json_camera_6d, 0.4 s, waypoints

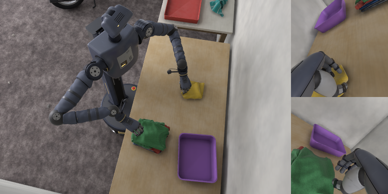R -44 209 1475, 29 56 78, 83 26 -50, 20, tips 15 29 124, 21 65 126, 4 65 125, -13 64 121, -27 66 109. L 283 -47 1764, 4 50 87, -27 -83 49, 14, tips 15 -26 124, 15 -68 126, 6 -44 74, -10 -40 66, -21 -39 59. Base. Camera 2382, -2 -45 -89
{"right": {"position": [-0.044, 0.209, 1.475], "rotation": [0.484, -0.785, 0.387, 0.826, 0.264, -0.499], "gripper": 0.020, "thumb": [0.015, 0.029, 0.124], "index": [0.021, 0.065, 0.126], "middle": [0.004, 0.065, 0.125], "ring": [-0.013, 0.064, 0.121], "little": [-0.027, 0.066, 0.109]}, "left": {"position": [0.283, -0.047, 1.764], "rotation": [-0.961, 0.258, -0.101, -0.274, -0.830, 0.486], "gripper": 0.014, "thumb": [0.015, -0.026, 0.124], "index": [0.015, -0.068, 0.126], "middle": [0.006, -0.044, 0.074], "ring": [-0.010, -0.040, 0.066], "little": [-0.021, -0.039, 0.059]}, "base": [0.000, 0.000, 0.000]}

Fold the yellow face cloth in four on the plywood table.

{"right": {"position": [-0.044, 0.209, 1.475], "rotation": [0.484, -0.785, 0.387, 0.826, 0.264, -0.499], "gripper": 0.020, "thumb": [0.015, 0.029, 0.124], "index": [0.021, 0.064, 0.126], "middle": [0.004, 0.065, 0.125], "ring": [-0.013, 0.064, 0.122], "little": [-0.027, 0.067, 0.109]}, "left": {"position": [0.284, -0.037, 1.780], "rotation": [-0.964, 0.250, -0.094, -0.264, -0.833, 0.486], "gripper": 0.014, "thumb": [0.015, -0.026, 0.124], "index": [0.015, -0.067, 0.126], "middle": [0.006, -0.044, 0.074], "ring": [-0.010, -0.041, 0.066], "little": [-0.021, -0.039, 0.059]}, "base": [0.000, 0.000, 0.000]}
